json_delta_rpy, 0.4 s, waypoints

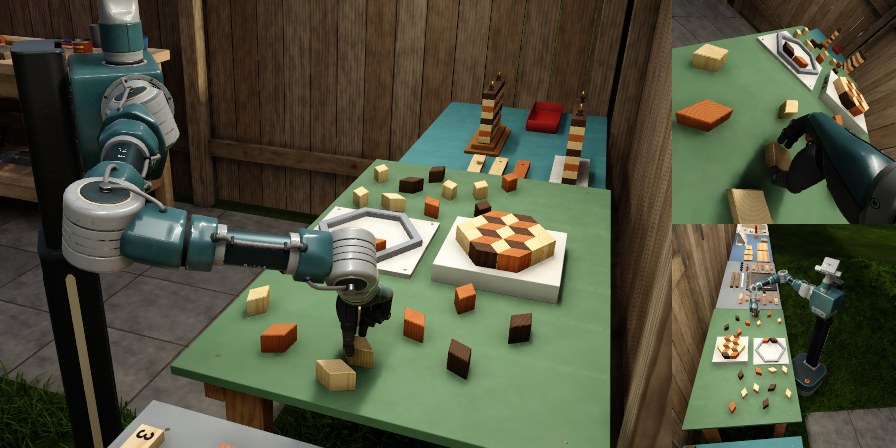R 328 -485 41, 0 0 -100, 57 82 0, 38, tips 15 20 124, 24 73 125, 7 73 125, -10 40 66, -21 39 60. Base. Camera -20 -1319 650, 32 85 -41, 94 -35 1

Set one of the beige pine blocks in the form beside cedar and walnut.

{"arm": {"position": {"x": 0.1, "y": 0.1, "z": -6.7}, "rotation": {"roll": 0.0, "pitch": -0.1, "yaw": 0.0}, "grip": 0.32, "thumb": {"thumb_x": 0.0, "thumb_y": 4.2, "thumb_z": -0.5}, "index": {"index_x": 0.0, "index_y": -2.9, "index_z": 0.0}, "middle": {"middle_x": 0.0, "middle_y": -4.1, "middle_z": -0.3}, "ring": {"ring_x": 0.0, "ring_y": 1.0, "ring_z": 0.0}, "little": {"little_x": 0.0, "little_y": 0.0, "little_z": -1.0}}}
